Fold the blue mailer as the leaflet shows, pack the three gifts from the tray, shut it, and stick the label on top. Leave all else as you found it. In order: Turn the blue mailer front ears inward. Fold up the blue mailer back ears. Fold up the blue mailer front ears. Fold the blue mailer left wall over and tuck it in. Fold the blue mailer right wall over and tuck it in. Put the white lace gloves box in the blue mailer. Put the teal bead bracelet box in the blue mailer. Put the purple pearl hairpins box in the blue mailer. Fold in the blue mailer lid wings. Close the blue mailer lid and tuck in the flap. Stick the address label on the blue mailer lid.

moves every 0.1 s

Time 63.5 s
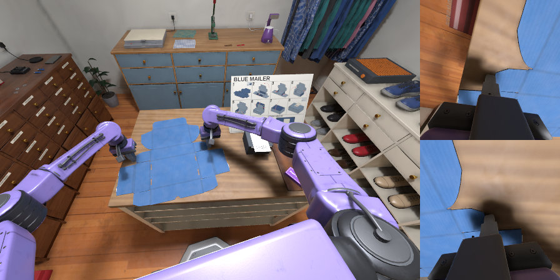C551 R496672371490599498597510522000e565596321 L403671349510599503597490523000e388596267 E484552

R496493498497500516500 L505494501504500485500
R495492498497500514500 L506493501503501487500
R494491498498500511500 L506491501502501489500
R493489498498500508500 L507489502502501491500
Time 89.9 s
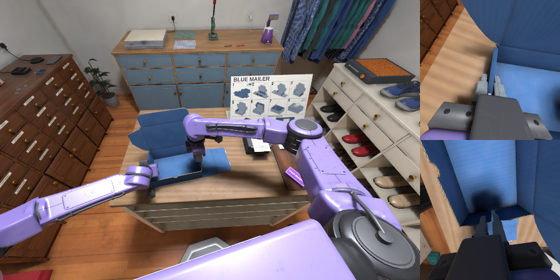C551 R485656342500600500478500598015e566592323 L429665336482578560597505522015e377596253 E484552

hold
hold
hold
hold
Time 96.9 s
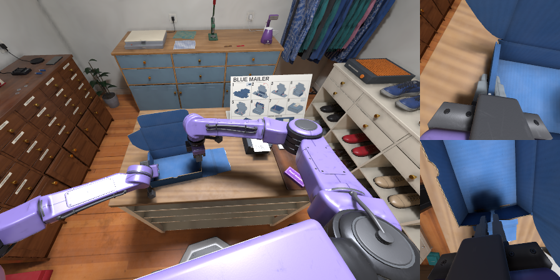C551 R485657343500600501478499598014e565593323 L428668336483581557597505522015e377596255 E484552

hold
hold
hold
hold
L496519503504500503508
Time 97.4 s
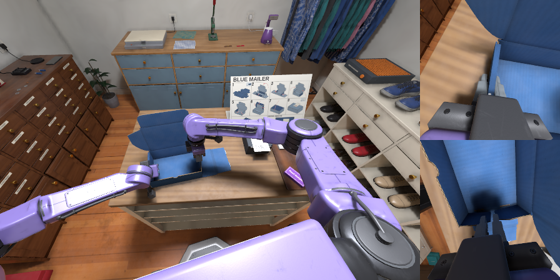C551 R485657343500600501478499598014e565593323 L428668336483581557597505522015e377596255 E484552

hold
L496520503
hold
hold
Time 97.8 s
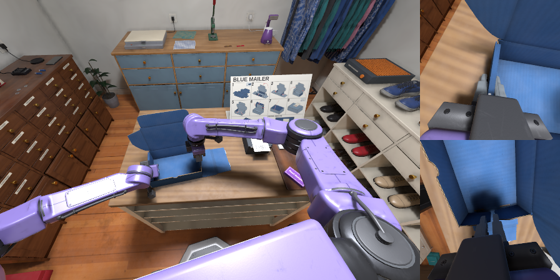C551 R485657343500600501478499598014e565593323 L428669336483581557597505522015e377596255 E484552

hold
hold
hold
hold
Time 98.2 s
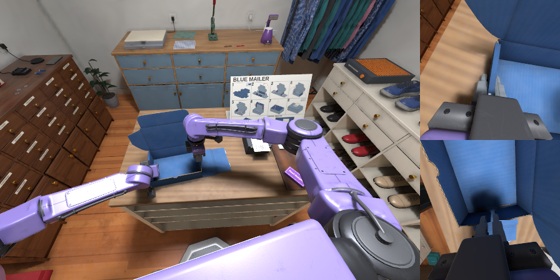C551 R485657343500600501478499598014e565593323 L428669336483581557597505522015e377596255 E484552

hold
L495519503503500504510
L494519502503500506507e505513501
L494518502503500508500e506513502
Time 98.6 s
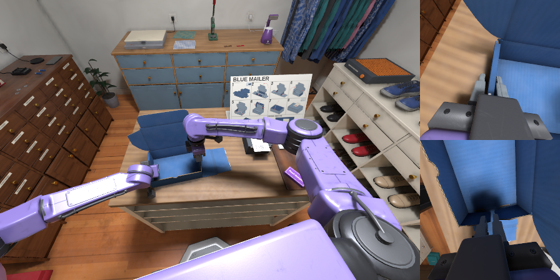C551 R485656343500600500478500598014e565592323 L428669336481581556597508522022e377596255 E484552

L493518503503500508500
L494518503503499507500
hold
L495518503504499504500
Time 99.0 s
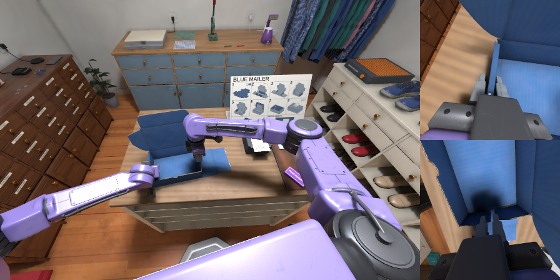C551 R485657343500600501478499598014e565593323 L428669336478580555597513521022e378597256 E484552

hold
hold
hold
hold
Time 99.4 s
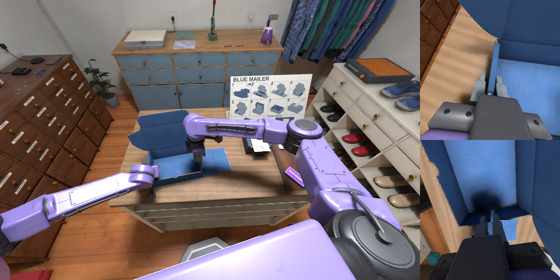C551 R485657343500600500478499598014e565593323 L427669336477580555597513521022e378597256 E484552

R498503504
R498504505
R497505506
hold
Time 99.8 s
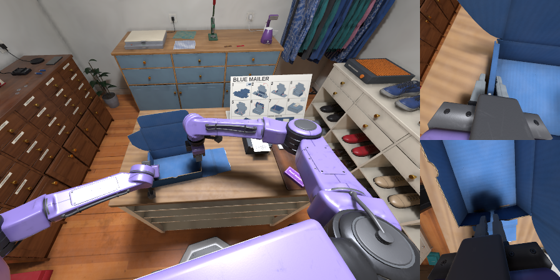C551 R484657343500600500478500598015e565593323 L427669336477580555597513521022e378597257 E484552

R498504505
hold
hold
R502496506500508500500 L495518503505499503493
R507490508500517500513
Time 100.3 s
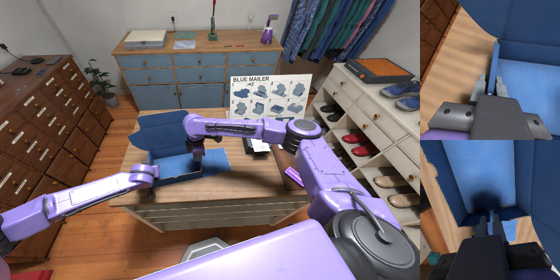C551 R485657343500600500480500598015e565592323 L427669336477580555597513521021e378597257 E484552

R517489511500527500500e518490499
R528494512499532500513e525492497
R537500513499537500500e532494494
R541503515499539500505e534493492 L494518503504498503496
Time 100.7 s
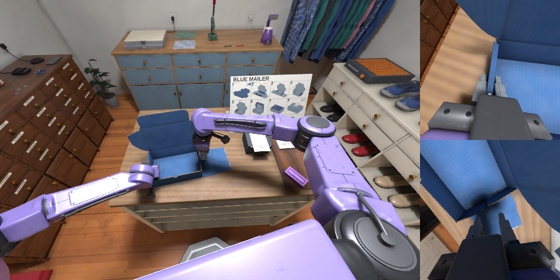C551 R494653346499600501517500599038e573589322 L428668336478580555597513520018e378597256 E484552

R543507514499541500500e534494490
R543510514499541499500e533497488
R543514513499542499500
R542516513499542499500
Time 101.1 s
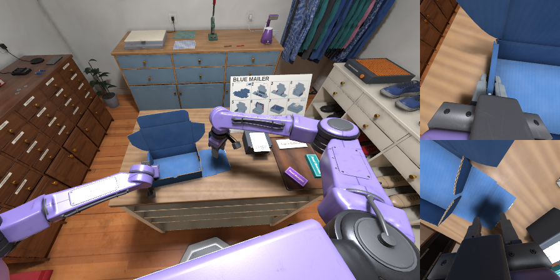C551 R509656350500600500563500577043e585587318 L428669336478580555597512521018e378597256 E484552

R542517512499542500500 L494517502
R540517512500540500500e526501485 L494516502
R536519510500536500500 L494515502
R529521509499529499500 L494514503
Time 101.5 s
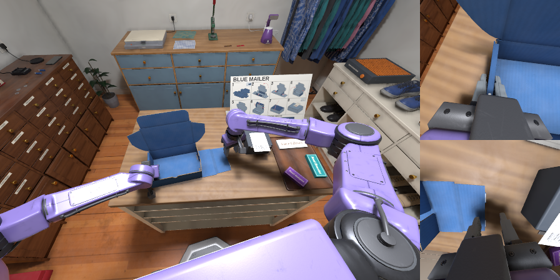C551 R525661353499600500593500537043e595587313 L428669335478580555597512521018e378597256 E484552

R517525506499519499500
R507530504
R498529502500503500500
R496522502
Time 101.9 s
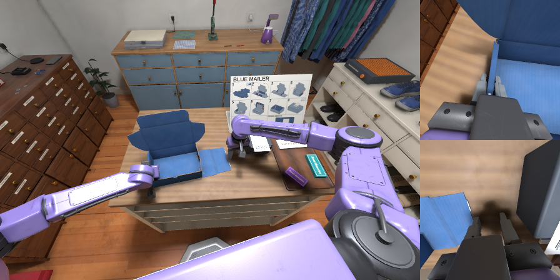C551 R529671354500600500598500521043e595589312 L428669335478580555597512521018e378597256 E484552

R496513501
hold
hold
R494505501
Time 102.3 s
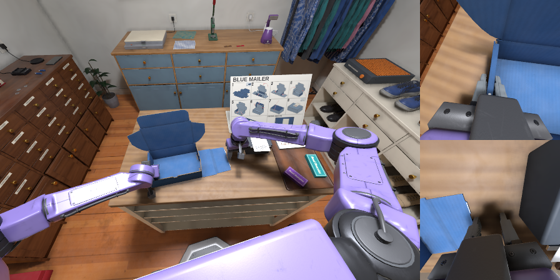C551 R529672355500600500598500521044e595590312 L428669336478580555597512521018e378597256 E484552

R491503501499499500500e497504501
R489503500
R489502501500499500500
R492500501
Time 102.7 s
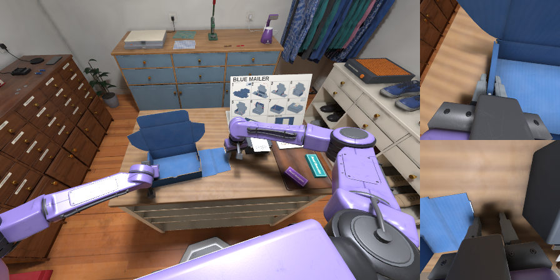C551 R527672354500600500598500521042e593591313 L428669335478581555597512521018e377597256 E484552

R493497501
R493492501
R491487501
R490484500
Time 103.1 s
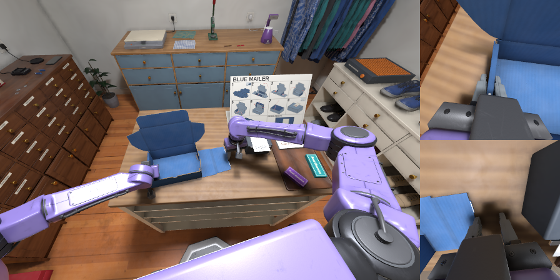C551 R526670354501600500598499521041e593589313 L427669335478580555597512521018e377597255 E484552

R487484499
R485484499
R483485498 L494514503504499504500
R481486498e494498504
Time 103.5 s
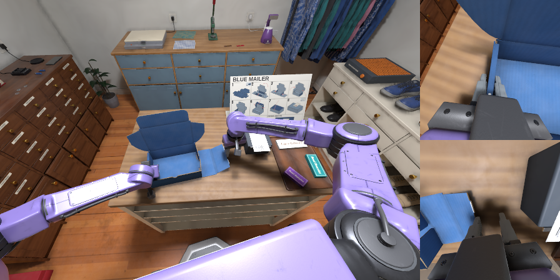C551 R524664354501600500598499521041e593587314 L427669335478580555597512521018e377597256 E484552

R479488497e494498504
R478491497e492499505
R477493497e490499506
R477498497e489501506
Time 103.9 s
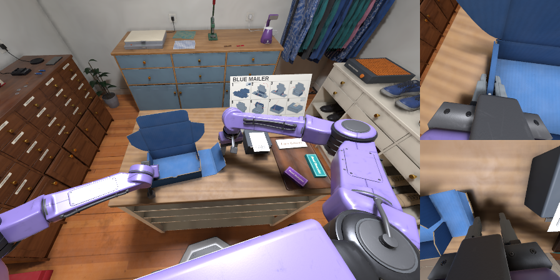C551 R519658353500600500598500521042e590586316 L427668335478580555597512521018e377597256 E484552

R477499497e488502506
R477491498501500500500
R475482498503500501500
R472477498505500501500
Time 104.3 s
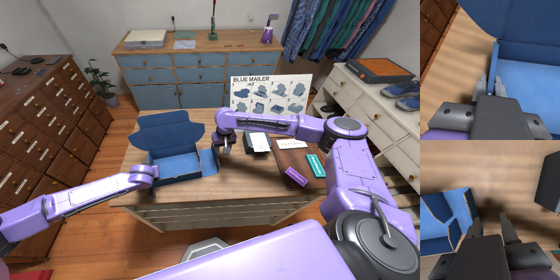C551 R511655351500600501598500521043e586585318 L428669335478580555597512521018e377597256 E484552

R469477498506500502500
R467481499507500502500
R467485499508500502513e484495507
R467492499509500505500e487500505
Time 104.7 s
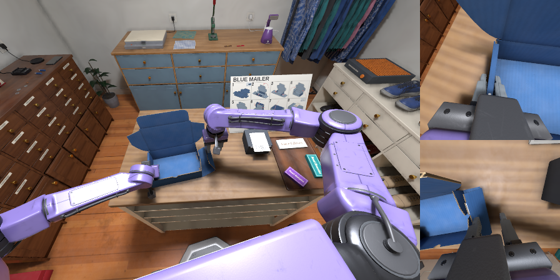C551 R501648349498599510598500522054e581581320 L428669335478580555597512521018e378597256 E484552

R466498499509500508514e490507503
R467506500508501512500
R469512500507501514512
R470516500507501516500
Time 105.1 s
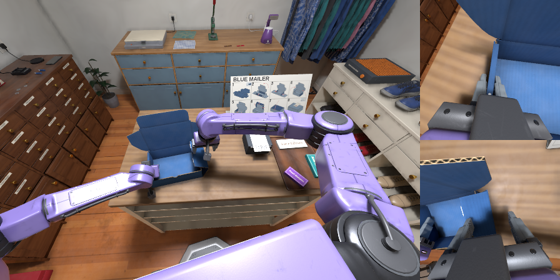C551 R490648348486597521597510521079e579584321 L428668335478580555597512522018e378597256 E484552

R471517499507502516500
R476516500507502515500e505519495
R484514502507502513487e506518494
R490513504508502510500e507516494
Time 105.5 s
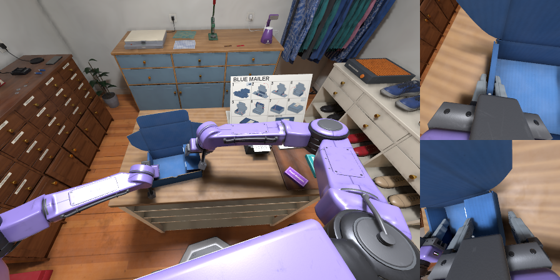C551 R481652347469590530594526521069e580590319 L428668335478580555597512522018e378597256 E484552

R493512504509503506480e503513496
R495511504510503499500
R498509505512503493492
R501508506513502487500
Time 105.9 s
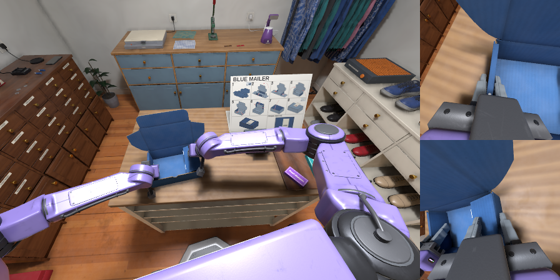C551 R480655348468585542595525521042e579593319 L427668335478580555597512522018e377597256 E484552

R502508507514502484491
R503509507513501484500
R503511507512501487490
R504513506508500491490e489508500
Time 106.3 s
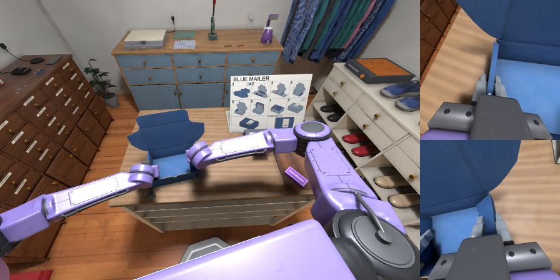C551 R481657349484580557598505522025e571594321 L427668335477580555597512522018e378597256 E484552

R503516505504500495492
R504519504502500494500
R504524504501501492500
R503528504
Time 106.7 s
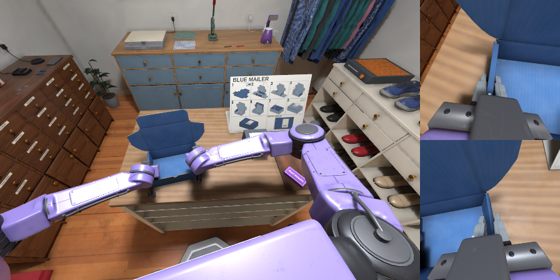C551 R482660350489578562597497522020e569596322 L427669336477580555597512522018e378597257 E484552

R502527504
R501524504499500498509
R501520504499500498490
R500514504
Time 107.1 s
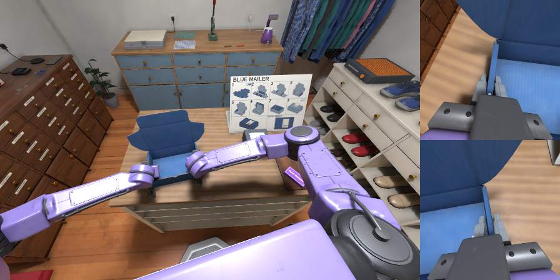C551 R483666350489578561597495523017e568598321 L427669336477580555597512522018e378597256 E484552

R500512503
hold
hold
R499511503500502497494
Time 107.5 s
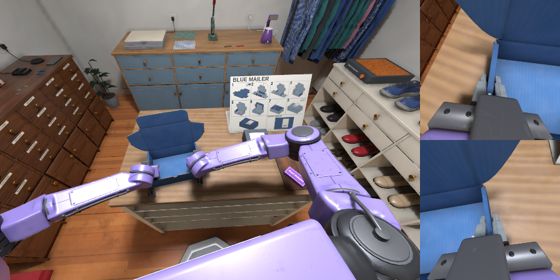C551 R483667350489578561597495523015e568598321 L427669336477580555597512522018e378597256 E484552

R499512503
hold
hold
hold
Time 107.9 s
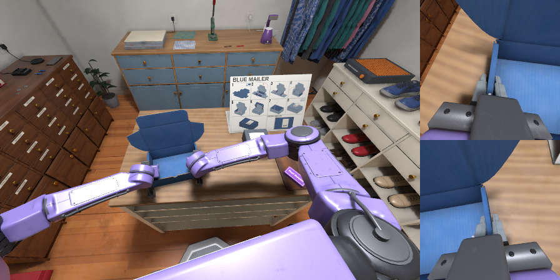C551 R483667350490578561597495522014e567598321 L427669336477580555597512522018e377597257 E484552

hold
hold
hold
R498511503
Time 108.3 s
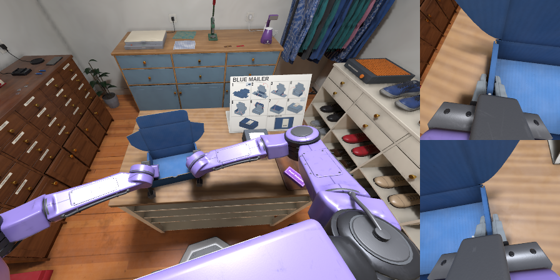C551 R483667350490578561597495522014e567598321 L427669336477580555597512522018e377597257 E484552

hold
R499511503500501497510
R501509504500500495500
R504506504501499493500
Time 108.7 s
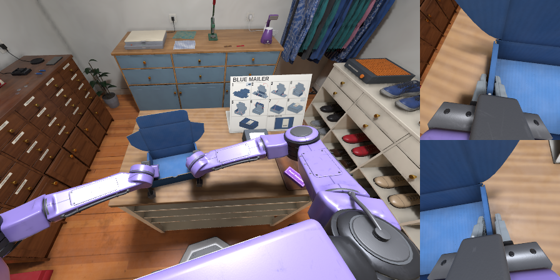C551 R483667350491579560597493523024e567598321 L427669336477580555597512522018e378597256 E484552

R504505505502500494500
R503507505
R502511505
R501514504
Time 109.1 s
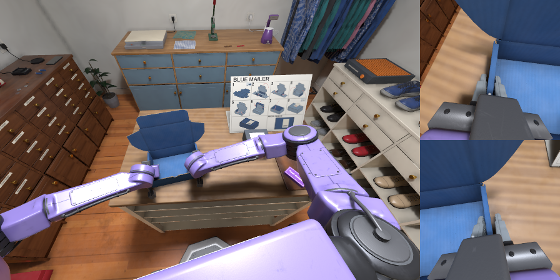C551 R484667350495579561597489523024e566598322 L428669336477580555597512522018e378597257 E484552

R501517504e500510497
R501519504e499510497
R501520505
R501520505
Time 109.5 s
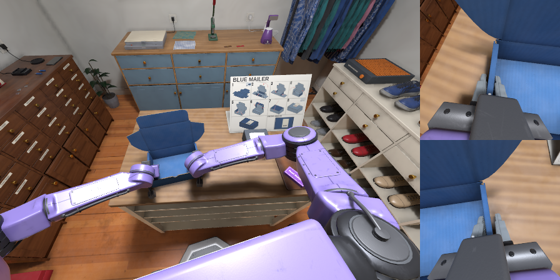C551 R484669350494580560597489523024e566599322 L427669336477580555597512522018e378597257 E484552

hold
hold
R502519506
hold
hold
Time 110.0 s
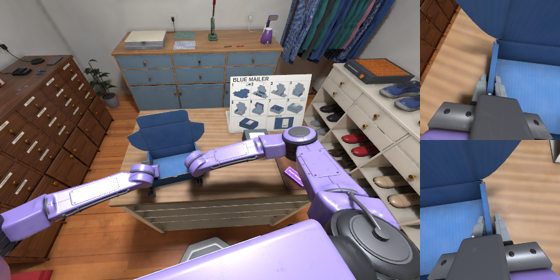C551 R484669350495581559597489524024e566599322 L427669336477580555597512522018e378597257 E484552

R503517507505500499488
R504516507
hold
hold
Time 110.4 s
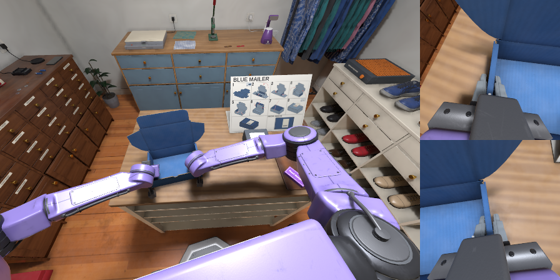C551 R484669350494581559597490524017e567598322 L428669336477580555597512522018e378597257 E484552

R505517507
R505518507505500499494
hold
R505519507
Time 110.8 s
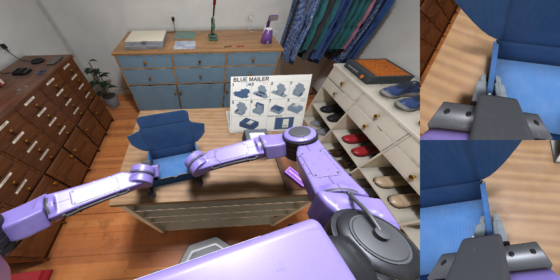C551 R484669350494581559597490523016e566598322 L428669336477580555597512522018e378597257 E484552

hold
hold
R499503504499500500500
hold
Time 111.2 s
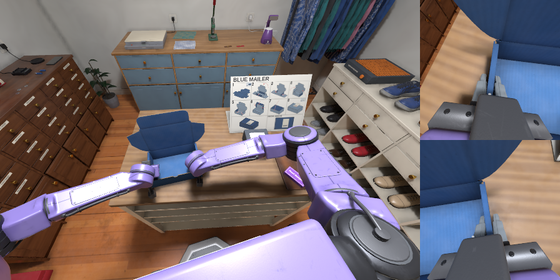C551 R484669349494582557597491523016e567598321 L428669336477580555597512522018e378597257 E484552

hold
hold
R499502502500500500500
hold
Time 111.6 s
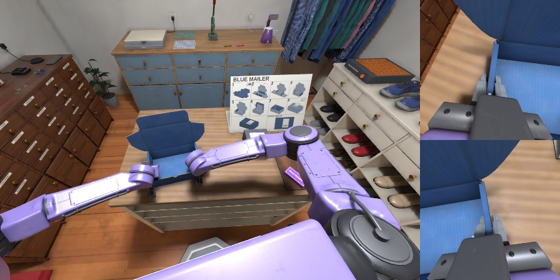C551 R484669349493582556597493523015e567598321 L427669335477580555597512522018e378597256 E484552

hold
hold
R502510506505499497510 L494515503504500504492
R505517508508499496506 L494516502
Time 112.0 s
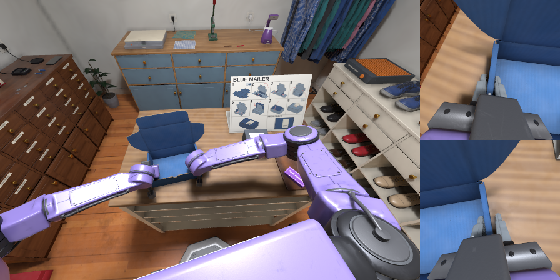C551 R484669350493581558597492523025e567598321 L427669336478580555597512522017e378597256 E484552

R505520508507499496500 L493517502
R504521506 L493518502
hold
hold
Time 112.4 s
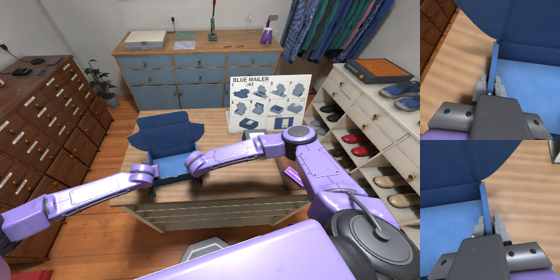C551 R484669351495581559597489523022e565598322 L427669336478580555597512523017e378597257 E484552

hold
R503518506504499500504 L493516503504501504510
R502515507 L494514503504501504509
R498509507504499503500 L497507505505500500500
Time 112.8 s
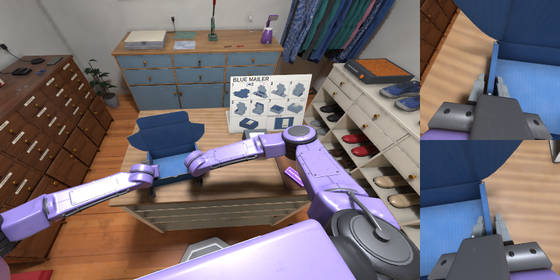C551 R484669350496581558597489523026e566598322 L427669336477580555597513522026e378597257 E484552

R493502508504499505500 L499501507506500496500
R492496508504500505500 L500495507506500495500
R494490508504500503500e503499500 L499489507
R497477504e505494501 L499477504503500500500
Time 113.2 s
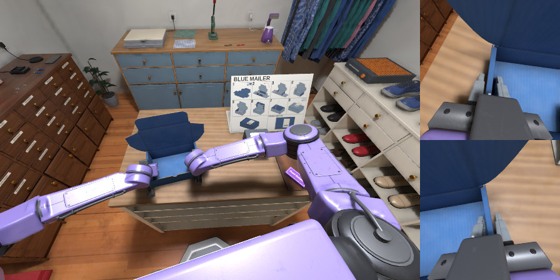C551 R483666350492580560597493523026e567596320 L428666336481579558597506523026e377596253 E484552

R500462501e508487502 L499464500
R503452499501499501500e510479503 L500455498
R507452500500498500504e514477502 L500457499500501500504
R519465504498494498500e526478498 L500470500499505501500
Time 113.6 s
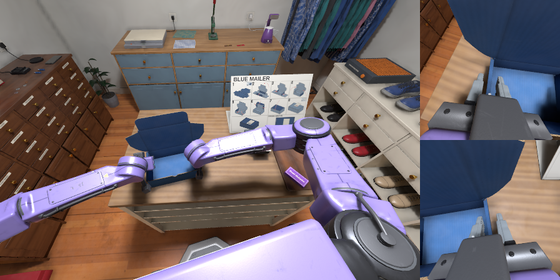C551 R484650350490579560597493525030e571591322 L428651336481578559597507522030e375590252 E484552

R533478508496489495505e540484491 L500485501498511501508
R551491511494484493500 L500496499496519501500
R564497512493480492506 L501499497495525502509
R572500512492477491500 L501501495495529502500
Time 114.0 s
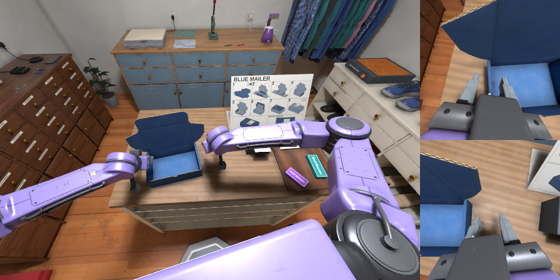C551 R503646354486584552589488544041e589585316 L428648335494581558600509498047e372587247 E484552

R574500512492476490505e563488458 L501502495494530502508e492495483
R575500513492476490500e554490456 L500502496494531502500
R575500513491476490506e546492456 L500502495494532502509
R575500514491476490500e536493460 L499502495494532502500
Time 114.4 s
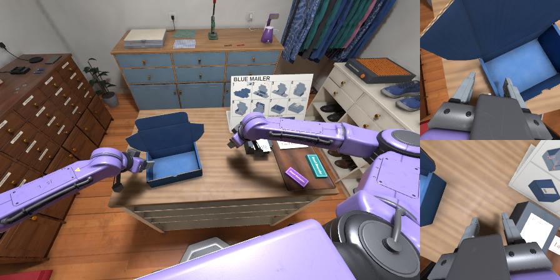C551 R529646359483591538570484570052e610580300 L428649333513585551591510460064e370585242 E484552

R575500513491476490505 L500501494494532502508
R576500513492476490500 L499501494494531502500
R576499513492476490506 L499501493494531502509
R576500513491475490500 L498502493494532502500
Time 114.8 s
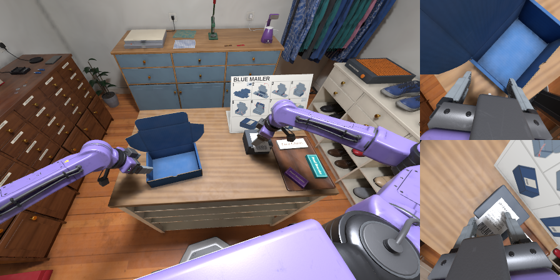C551 R557646363485596523545486588063e618579289 L428649331528589536569508428081e369583241 E484552

R576499513491475490505 L498501493494532502508e503502508
R576499513491476490500 L498501493494532502500e504504510
R576499513492476490508 L498501493494530502505e505504512
R574502513492477490500 L498502495495526502500
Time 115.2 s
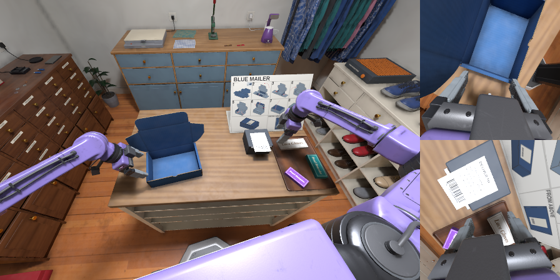C551 R584645368491599509515493599076e620578286 L427649329536592517537503407094e370583245 E484552

R570508512493478490500 L498505498496520502500
R557520510494482492500 L500512503498512501500
R543532508496486494500 L500517507
R525540505497491496500 L500519506
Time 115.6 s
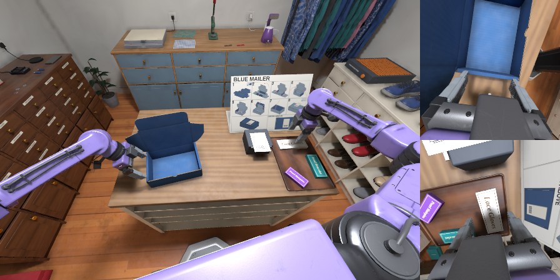C551 R604653371498600500494499600076e618579290 L427654330537592509523501403094e372585249 E484552

R513538503 L500516504
R503526501
R501513500 L499508499499500501500
R499504501
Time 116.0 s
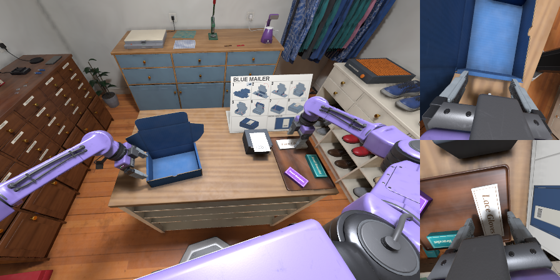C551 R606661372499600500491500600076e615581293 L427655331537592510523501403093e373586251 E484552

R499501501500500499500
hold
hold
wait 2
R499500500
